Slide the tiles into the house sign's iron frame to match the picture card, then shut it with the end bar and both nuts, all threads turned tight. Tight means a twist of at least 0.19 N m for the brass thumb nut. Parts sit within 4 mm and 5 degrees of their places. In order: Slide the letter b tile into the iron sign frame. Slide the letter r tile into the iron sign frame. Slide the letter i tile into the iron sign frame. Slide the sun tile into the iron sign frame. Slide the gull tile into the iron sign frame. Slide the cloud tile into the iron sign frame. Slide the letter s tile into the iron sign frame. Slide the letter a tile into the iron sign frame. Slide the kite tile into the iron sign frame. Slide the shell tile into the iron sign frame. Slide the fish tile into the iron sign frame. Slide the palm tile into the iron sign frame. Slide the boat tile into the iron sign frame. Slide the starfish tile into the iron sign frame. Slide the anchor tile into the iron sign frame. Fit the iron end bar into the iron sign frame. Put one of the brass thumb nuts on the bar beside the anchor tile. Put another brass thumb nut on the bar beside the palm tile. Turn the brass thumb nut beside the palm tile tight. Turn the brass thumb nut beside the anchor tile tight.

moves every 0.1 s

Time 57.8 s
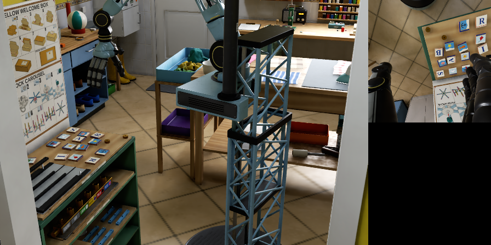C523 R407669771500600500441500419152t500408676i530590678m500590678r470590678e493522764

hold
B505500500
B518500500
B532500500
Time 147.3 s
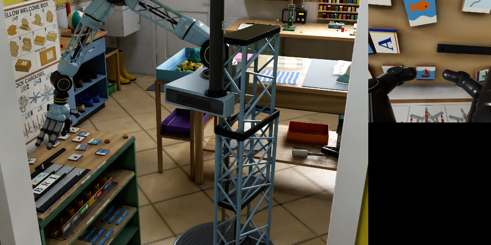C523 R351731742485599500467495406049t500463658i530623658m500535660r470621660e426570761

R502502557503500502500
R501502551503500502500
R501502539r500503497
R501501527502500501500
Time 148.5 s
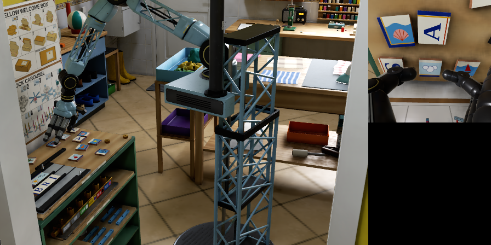C523 R351737763483598504467498406049t500463658i530623658m500535660r470617664e428572772

R500513500
R500510500r500505496
R500507500t500502500i500502498m500498500r500505496
Rt500505500m500495500
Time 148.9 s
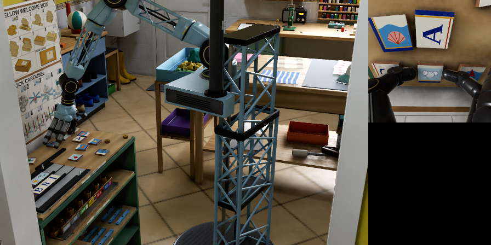C523 R351741763483598504467498406047t500464658i530623659m500534660r470623659e426576771

hold
Ri500502498m500495500
R500500500t500504500m500501500
Rt500503499i500501499m500497499r500499501
R500499500i500499501r500496504
R500495500i500498502r500494505
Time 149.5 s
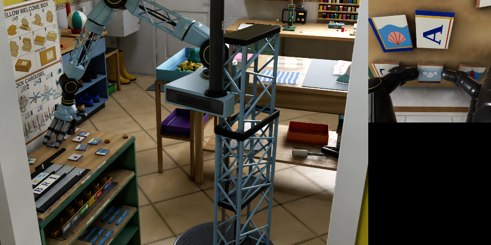C523 R351741763482598504467497406041t500467659i530621660m500532661r470624658e426575771

R500490500i500498502r500495504
R500484500
R501482497
R502487487i500499501r500503498
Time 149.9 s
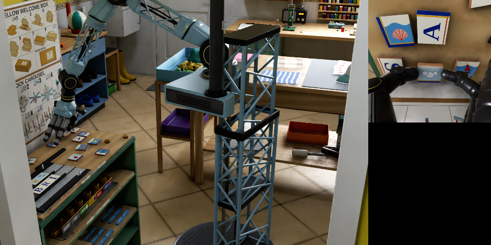C523 R351735763482598504467498406041t500468659i530619662m500532661r470615666e428571771

R503493474
R505495458
R506495447
R507495440
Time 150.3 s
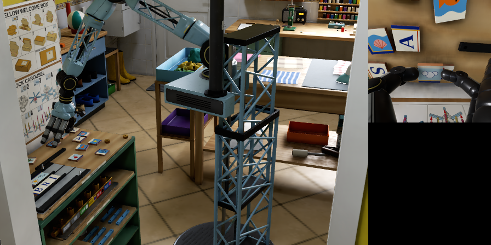C523 R353732747482598503467497406041t500468659i530618663m500532661r470618663e427567759

R508496437
R508497436
R508498435
R508498436
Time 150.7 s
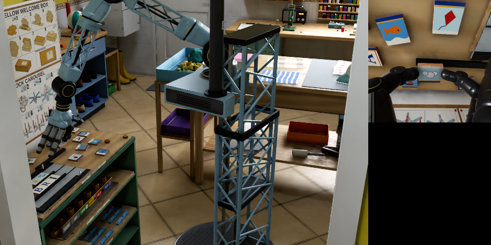C523 R356731720482598504467498406041t500468659i530618663m500532661r470618663e425564738

R508499437
R507500440
R507501446
R506502458
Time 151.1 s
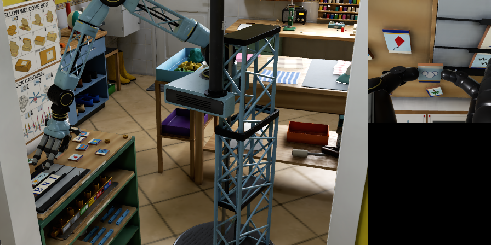C523 R359731695483598504467498406041t500468659i530618663m500532661r470618663e426565719

R504502472
R501501487
hold
hold
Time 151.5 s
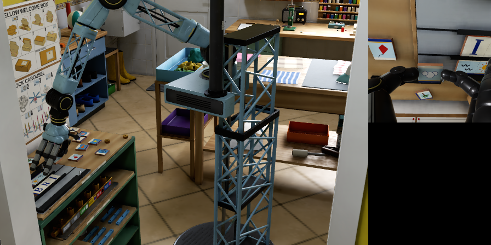C523 R360732687483598504467498406041t500468659i530618663m500532661r470618663e427566714

R502505500498501497500
R503511500498501495500
R502514502498501495500t500501499
R500512500498500497500i500501499m500497499r500501499
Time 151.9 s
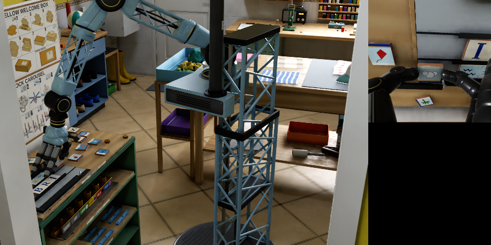C523 R361736687488599502465498406041t500468659i530618663m500532661r470618663e423570718

R500508500499500498500
R500505500
Ri500503498r500499500
R500501501
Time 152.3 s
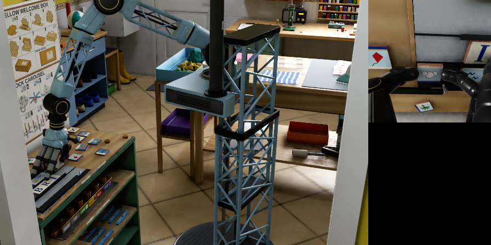C523 R361738687490599501465497406041t500467658i530617663m500532661r470618662e422573720

R498500501r500499501
R497500501501500501500
R499501501502500504500
R502502499503500507500m500498499
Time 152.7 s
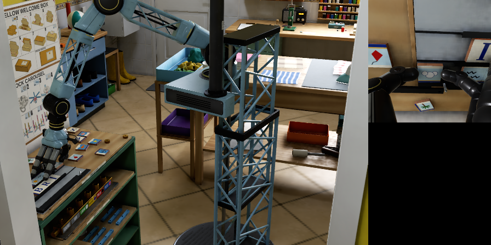C523 R360739687487599502466497406041t500467658i530621661m500532661r470618663e422572718

Rt500501500m500499500
R501500498501500502500t500499500m500501500r500500499
hold
Rt500498500m500502500r500501499
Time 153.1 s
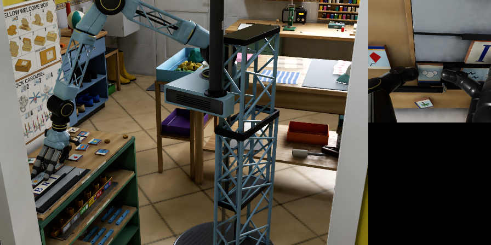C523 R360739687483598503466497406042t500467658i530622660m500532661r470617663e424571712

Rt500498500m500502500
Rt500496500i500498502m500503501
Rt500497500m500502500
Ri500497502
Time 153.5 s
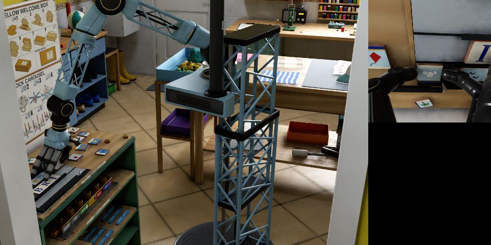C523 R360739687483598503466497406047t500464658i530621660m500535661r470618662e424571712

R498501499499500499500i500498502
R495500499495500495500i500498502
R492500499492499492500i500497502e486515548
R490499499490498491500i500499501e487518550
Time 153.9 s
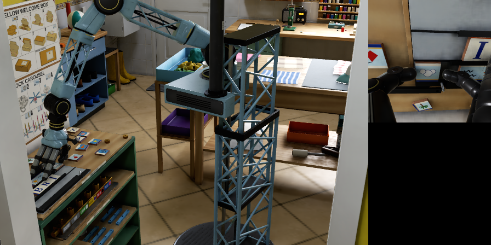C523 R359739686488599497466493406049t500463658i530618663m500535661r470618662e421574723

R491498490491499493500i500502498e490517536
R489497478494500496500i500505496r500502499e493514508
R487499467
R486500460
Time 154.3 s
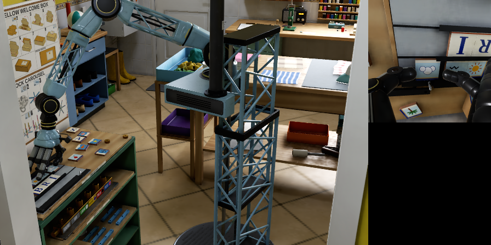C523 R354738678495599488466487407049t500463658i530619662m500535661r470620661e418580728

R488500464
R490500473
R494499482i500501499
R497500491
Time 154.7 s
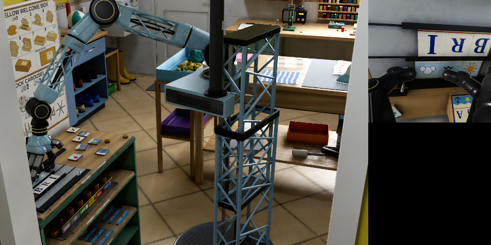C523 R350738666496599488466487407049t500463658i530620661m500535661r470620661e416585720

hold
hold
R501495501
R501490501i500504496r500502498
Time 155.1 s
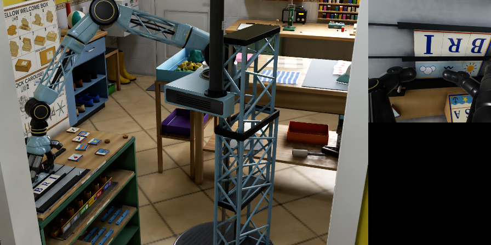C523 R350738665495599488466487407049t500463658i530619662m500535661r470620661e417584720

R500485501i500505496r500503497
R500483502r500504496
R500487511i500504497
R502494524501500501500i500505496
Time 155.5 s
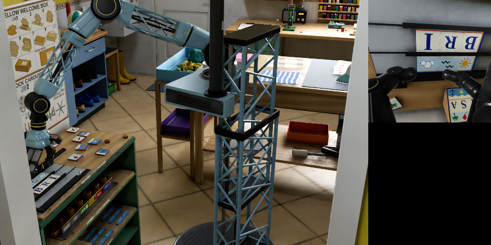C523 R350732666495599488466487407049t500463658i530621660m500535661r470623658e418579722

R503499541502500501500r500501499
R502498553502500501500
R502498560502500502500
R503499564502500502500i500502498
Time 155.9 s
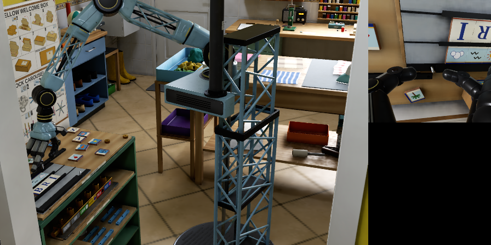C523 R351731687493599491466489406049t500463658i530623659m500535661r470624657e420574732

R503499565503500502500
R504499567503500501500
R503499566503500501500
R503499566503500502500i500503497
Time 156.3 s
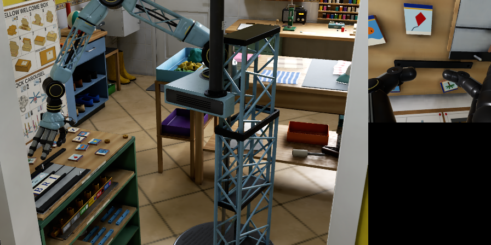C523 R352731715490599494467491406049t500463658i530623659m500535661r470624657e423570747

R503500565503500502500
R504501565503500502500
R503501566502501502500
R503501566502501502500
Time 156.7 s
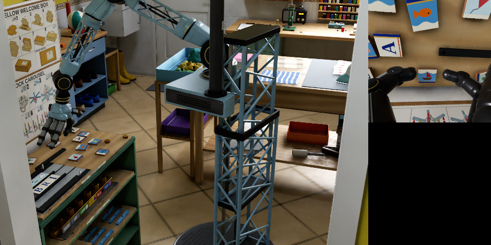C523 R353731743487599498467493406049t500463658i530622659m500535661r470624657e427568761

R503500566503500502500
R503501564503500502500
R503501562503500502500
R503502558503500502500
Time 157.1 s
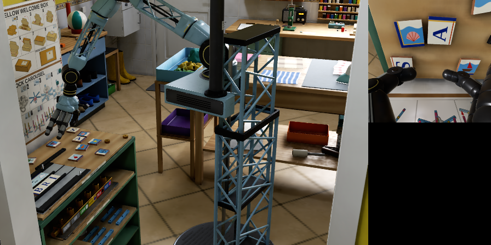C523 R354731770484599501467496406049t500463658i530622659m500535661r470624657e431568776

R503502546
R502502531501501501500
R501501516
R500500505
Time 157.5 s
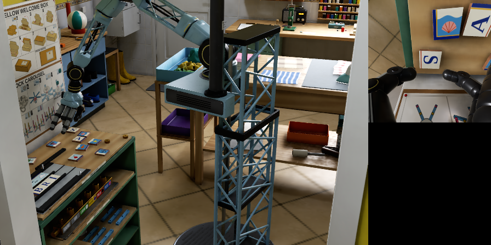C523 R355732785483598503467497406049t500463658i530622659m500535661r470624657e434570784

hold
hold
R500507499
R500515498
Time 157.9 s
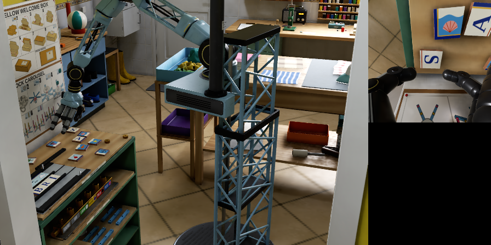C523 R355733785482598503467497406049t500463658i530622659m500535661r470624657e434570784

R500518499
R500514500
R501510500
R500508500t500501499i500502498m500498499
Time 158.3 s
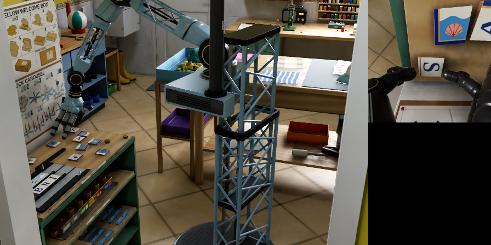C523 R355739785483598503467497406049t500463658i530622659m500535661r470624657e431575783

Rt500505499m500495499
R500501500t500505500
Rt500504500i500503497m500495500
Rt500503500m500495500
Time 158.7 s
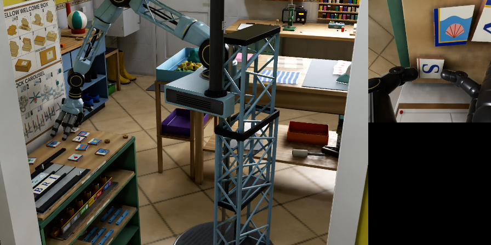C523 R355741784483598503467497406041t500467658i530621660m500531661r470624657e430576783

Rm500499500
Rt500503499i500501499m500497498r500496504
R500496500i500499500r500495505
R500491500i500499501r500493506
R501485500m500497499
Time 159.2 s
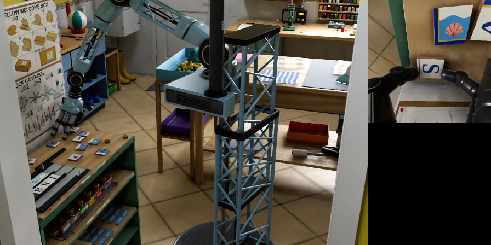C523 R355739784482598503467497406041t500467658i530617664m500531660r470620661e431574783

R501482498i500501499r500498501
R502486489500504500500r500497502
R504492478500510500500r500496503
R506495464500516500500i500498501e491487461
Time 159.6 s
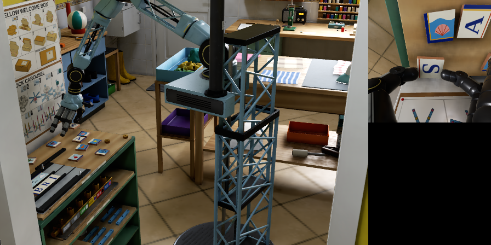C523 R356733780482598504460497408041t500467658i530618663m500531660r470616664e432569778

R508495456500520500500i500497502e491488456
R508495453501522500500e491488449
R508496452501521499500i500497502e492490444
R508496451500521499500
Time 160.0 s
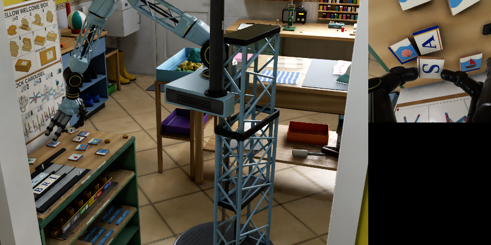C523 R359732761485598510434497425041t500467658i530615665m500532660r470613666e428564757

R509497451500522500500
R510497450500523500500
R509498447500524499500
R508498445500525499500
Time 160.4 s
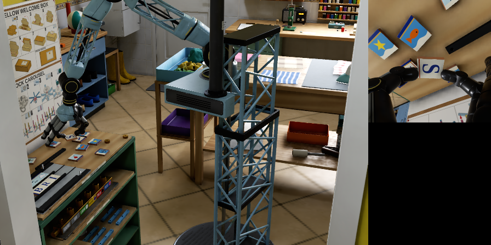C523 R363731740489598514413497451041t500467658i530613666m500532660r470613666e427562733

R509499444500525500500
R510499441500526500500
R511499440501527500500
R511500439501528500500
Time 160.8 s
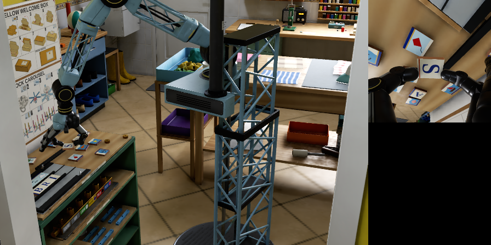C523 R367730715495598517401497489041t500467658i530613666m500532660r470613666e430563709

R511501441500527500500
R510502445500525499500
R508501454500520499500
R506501465500515500500
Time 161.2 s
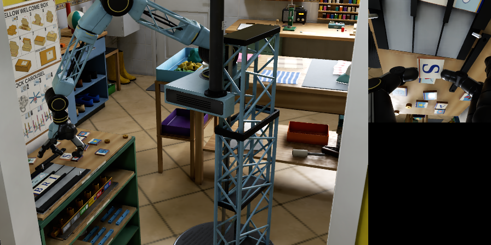C523 R371731692502598518403497525041t500467658i530613666m500532660r470613666e434566691

R504501480499509500500
R502500493
hold
R500500500
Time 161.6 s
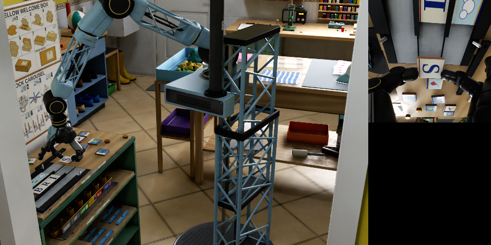C523 R372731687503598517406497533041t500467658i530613666m500532660r470613666e434567687

hold
R500505500501500502500
R500512501502501505500i500501500m500498499r500501499
R500516500502501506500i500501499
